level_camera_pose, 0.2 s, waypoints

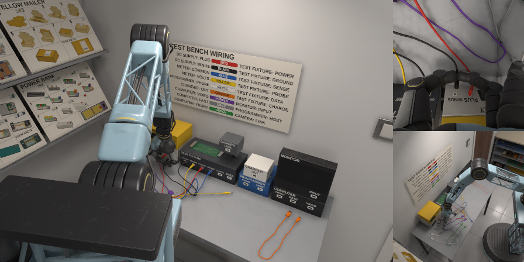R -147 931 1220, -4 99 11, -90 -8 42, 0, tips 0 -14 158, 30 119 162, 0 7 160, -30 126 155. Base. Camera 975, 1 52 86, 100 -2 0
R463733555496599511410492542000t500500500i500500500m500500500r500500500 B500500500

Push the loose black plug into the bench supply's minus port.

R464737556496599512410491542000t500506497i500505496m500491495
